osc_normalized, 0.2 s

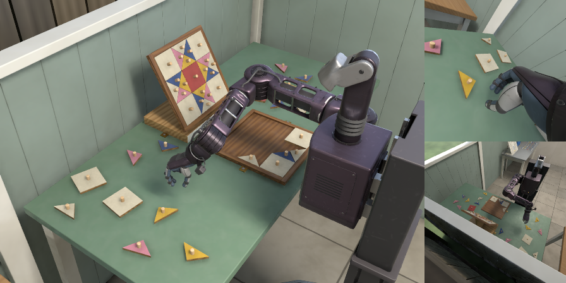R 470 123 92, -1 0 -100, 95 30 -1, 22, tips 12 22 104, 20 57 105, 5 57 105, -9 33 55, -18 33 50. Base. Camera -131 858 1011, 43 -65 -63, -83 -55 1

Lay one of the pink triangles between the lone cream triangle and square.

[0.000, 0.002, 0.000, 0.000, 0.000, 0.000, 0.46, 0.000, 0.000, 0.000, 0.000, 0.000, 0.000, 0.000, 0.000, 0.000, 0.000, 0.000, 0.000, 0.000, 0.000, 0.000, 0.026, 0.306, 0.136]
